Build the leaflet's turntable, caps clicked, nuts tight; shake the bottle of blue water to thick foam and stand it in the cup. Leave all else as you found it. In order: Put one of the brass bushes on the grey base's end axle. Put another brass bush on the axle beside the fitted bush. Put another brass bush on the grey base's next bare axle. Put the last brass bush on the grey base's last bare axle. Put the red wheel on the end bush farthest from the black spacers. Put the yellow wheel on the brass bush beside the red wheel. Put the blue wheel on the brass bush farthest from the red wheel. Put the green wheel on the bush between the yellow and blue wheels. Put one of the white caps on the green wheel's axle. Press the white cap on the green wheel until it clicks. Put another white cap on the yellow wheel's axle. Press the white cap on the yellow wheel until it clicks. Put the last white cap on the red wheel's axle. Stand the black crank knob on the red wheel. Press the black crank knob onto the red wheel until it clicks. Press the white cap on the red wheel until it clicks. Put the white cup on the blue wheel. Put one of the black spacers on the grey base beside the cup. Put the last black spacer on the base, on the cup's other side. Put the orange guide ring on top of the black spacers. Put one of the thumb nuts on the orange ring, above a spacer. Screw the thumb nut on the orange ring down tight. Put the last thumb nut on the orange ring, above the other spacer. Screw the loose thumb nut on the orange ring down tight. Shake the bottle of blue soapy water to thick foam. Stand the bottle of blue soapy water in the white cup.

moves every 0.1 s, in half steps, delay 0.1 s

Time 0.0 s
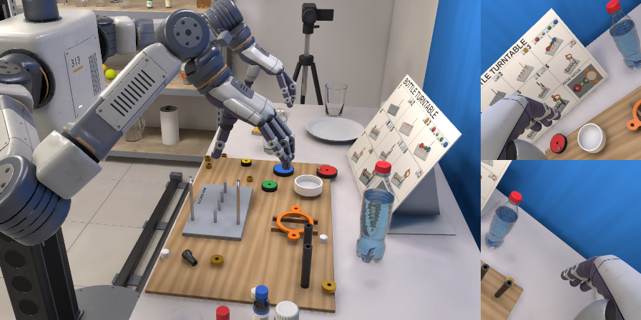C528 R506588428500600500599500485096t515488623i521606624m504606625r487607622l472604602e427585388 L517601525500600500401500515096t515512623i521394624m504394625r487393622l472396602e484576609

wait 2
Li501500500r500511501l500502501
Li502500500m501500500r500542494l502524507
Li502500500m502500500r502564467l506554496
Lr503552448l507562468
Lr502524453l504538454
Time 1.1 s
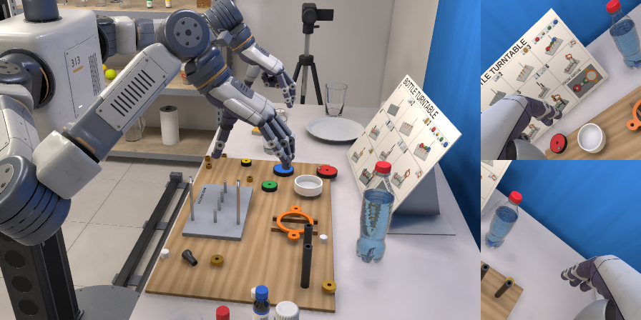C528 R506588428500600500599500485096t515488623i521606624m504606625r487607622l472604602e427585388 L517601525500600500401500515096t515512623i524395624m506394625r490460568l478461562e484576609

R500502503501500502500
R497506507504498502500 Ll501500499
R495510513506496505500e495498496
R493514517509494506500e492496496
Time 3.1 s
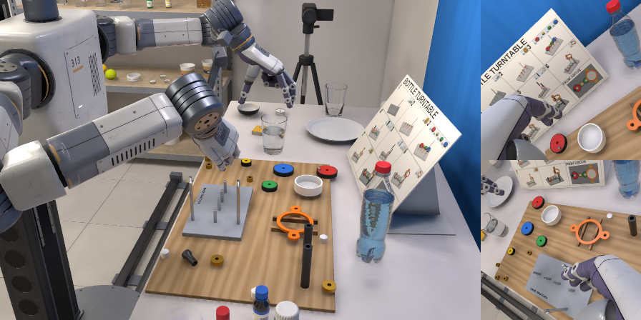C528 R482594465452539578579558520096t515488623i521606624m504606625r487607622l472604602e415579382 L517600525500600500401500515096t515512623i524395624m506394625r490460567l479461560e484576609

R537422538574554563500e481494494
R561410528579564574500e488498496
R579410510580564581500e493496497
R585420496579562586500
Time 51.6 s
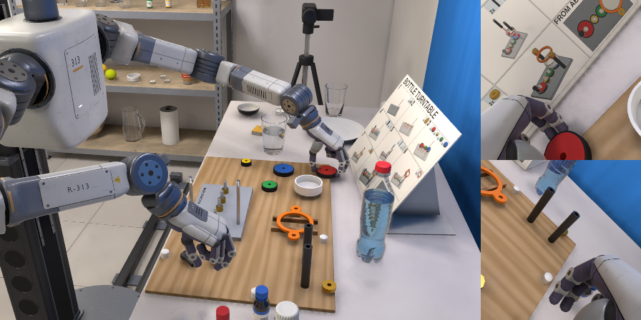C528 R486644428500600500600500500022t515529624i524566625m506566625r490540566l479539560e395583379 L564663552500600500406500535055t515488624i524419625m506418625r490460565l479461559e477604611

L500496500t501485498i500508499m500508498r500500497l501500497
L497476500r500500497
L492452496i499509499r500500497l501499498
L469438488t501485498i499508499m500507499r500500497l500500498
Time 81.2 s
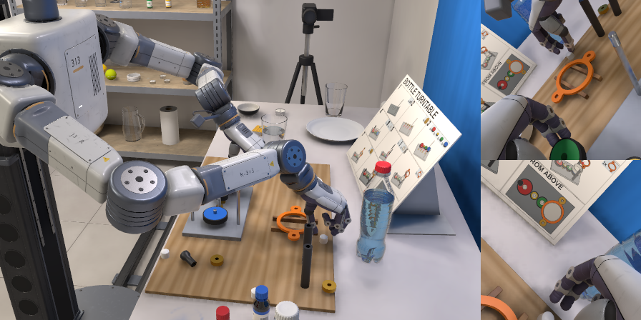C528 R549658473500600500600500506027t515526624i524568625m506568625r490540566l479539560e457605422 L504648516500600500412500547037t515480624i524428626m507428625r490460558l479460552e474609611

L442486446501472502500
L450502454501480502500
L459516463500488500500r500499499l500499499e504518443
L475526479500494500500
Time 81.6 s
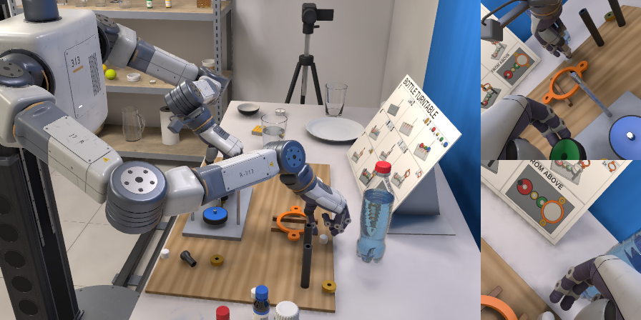C528 R549658473500600500600500506027t515526624i524568625m506568625r490540566l479539560e457605422 L491645505500600500404500528037t515480624i524428626m507428625r490459557l478459551e478615593

R500500500 L489528491
L498518497r499498499
L499508498
hold
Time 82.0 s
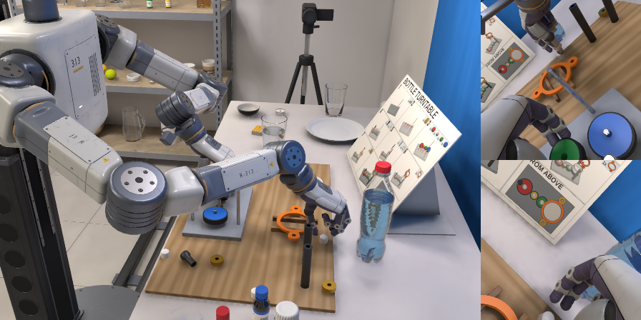C528 R549658473500600500600500506027t515526624i524568625m506568625r490540566l479539560e457605422 L488650502500600500403500525037t515480624i524428626m507428625r490458556l478458551e478618589

hold
hold
R500502500 L503500500
R500508500 L506502501
R500512500 L506504501
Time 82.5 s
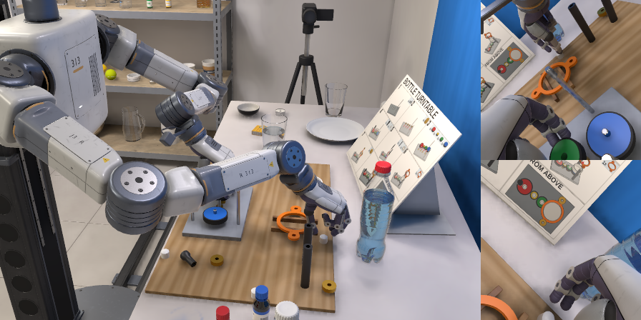C528 R549658473500600500600500506027t515526624i524568625m506568625r490540566l479539560e457605422 L488650502500600500403500525037t515480624i524428626m507428625r490457556l478458551e477618589

R500512500 L503508500
R500510500 L500510500
R500512500 L500510500
R500512500 L500510500
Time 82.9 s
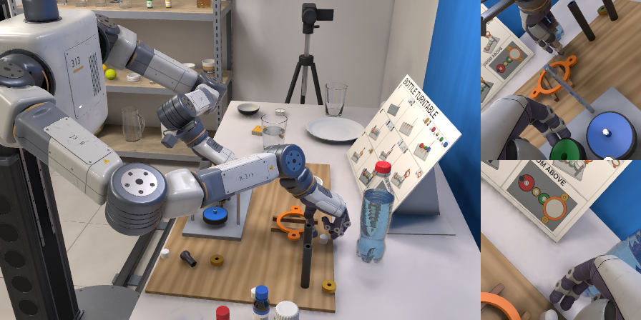C528 R549660473500600500600500506027t515526624i524568625m506568625r490540566l479539560e457606422 L489651502500600500403500525037t515480624i524428626m507428625r490457556l478458551e477618589

R500512500 L500512500
R500508500 L500510500
L500510500
L500510500
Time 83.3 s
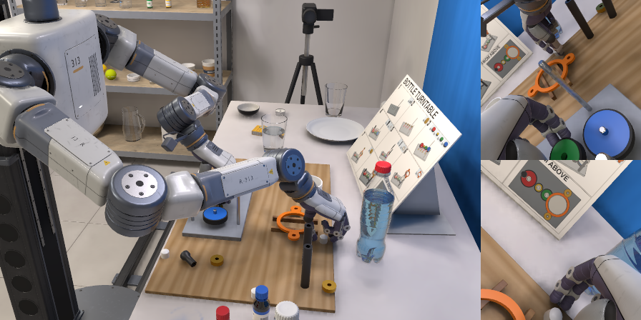C528 R549663473500600500600500506027t515526624i524568625m506568625r490540566l479539560e457607423 L489653502500600500403500525037t515480624i524428626m507428625r490457556l478458551e476619590

L500512500
L501512502
L501512502
L501500502
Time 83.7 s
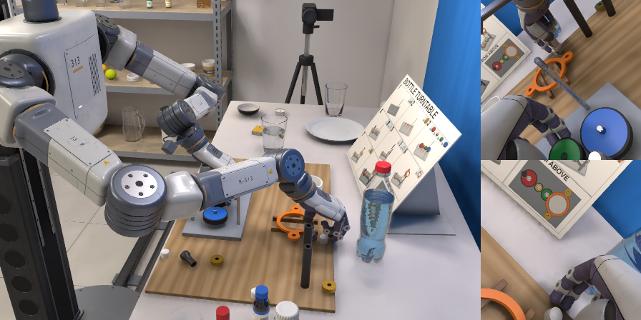C528 R549663472500600500600500506027t515526624i524568625m506568625r490540566l479539560e457607423 L489655501500600500403500525037t516480624i524428626m507428625r489457556l478458551e476620590

hold
hold
hold
hold
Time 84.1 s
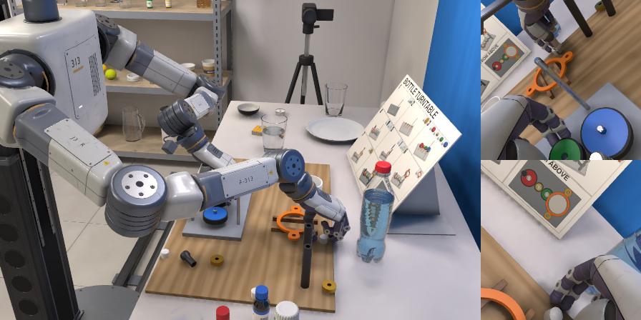C528 R549663472500600500600500506027t515526624i524568625m506568625r490540566l479539560e457607423 L489655501500600500403500525037t516480624i524428626m507428625r489457556l478458551e476620590

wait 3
L500504500i499508498m500506499
L500508500
L500510500
L500514500
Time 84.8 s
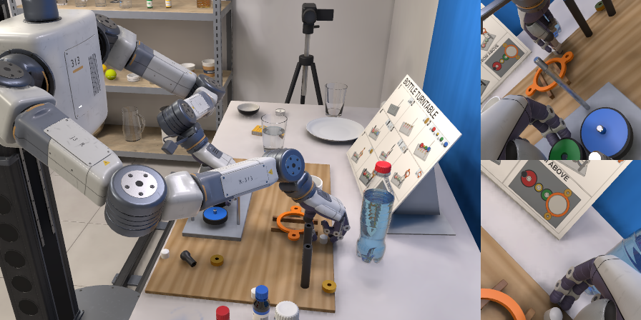C528 R549663473500600500600500506027t515526624i524568625m506568625r490540566l479539560e457607423 L489655501500600500403500525037t516480624i524429625m507428625r490457556l478458551e476620590

L500516500
L500500500
hold
hold
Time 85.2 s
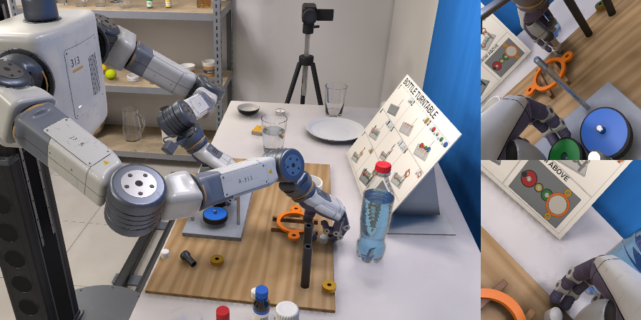C528 R549663473500600500600500506027t515526624i524568625m506568625r490540566l479539560e457607423 L489655501500600500403500525037t516481624i524429625m507428625r490457556l478458551e476620590

hold
hold
hold
L500500500497500500500
L500496503490500500500
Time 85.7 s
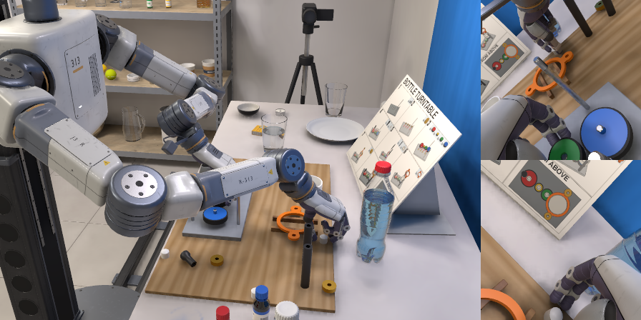C528 R549663473500600500600500506027t515526624i524568625m506568625r490540566l479539560e457607423 L489655501500600500403500525037t516481624i524429625m507428625r489457556l478458551e476620590

L501494504486500500500
L501500502490500500500
L500506500
L500510500
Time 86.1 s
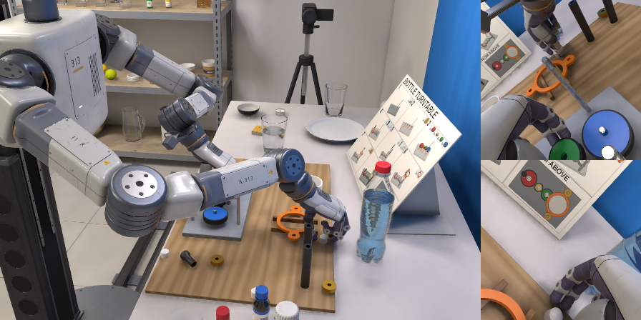C528 R549663473500600500600500506027t515526624i524568625m506568625r490540566l479539560e457607423 L489654502500600493403502525037t515481624i524429625m507428625r489457556l478458551e474621593

L500510500
L500512500
L500516500
L500500500
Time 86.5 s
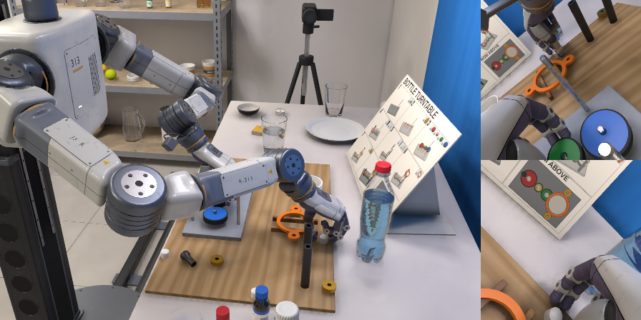C528 R549663473500600500600500506027t515526624i524568625m506568625r490540566l479539560e457607423 L489655501501600493403502525037t515481624i524429625m507428625r489457556l478458551e474621593

hold
hold
hold
hold
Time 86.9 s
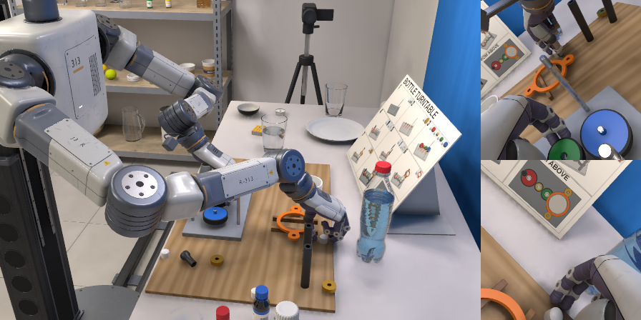C528 R549663472500600500600500506027t515526624i524568625m506568625r490540566l479539560e457607423 L489655501500600493403502525037t515481624i524429625m507428625r489457556l478458551e474621593

hold
L501496502491500501500
L501492502484500502500
hold
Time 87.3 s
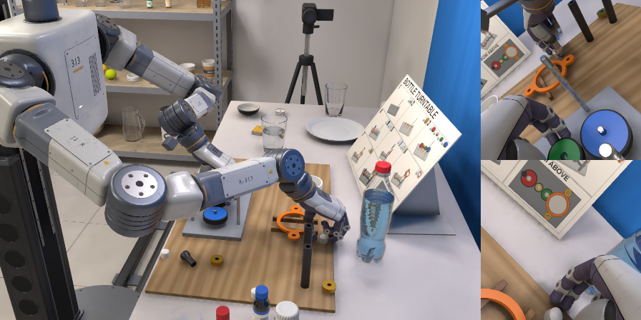C528 R549663472500600500600500506027t515526624i524568625m506568625r490540566l479539560e457607423 L489655501500600491403502525037t515480624i524429625m507428625r489457556l478458551e474622594

L500496500494500499500
hold
hold
hold
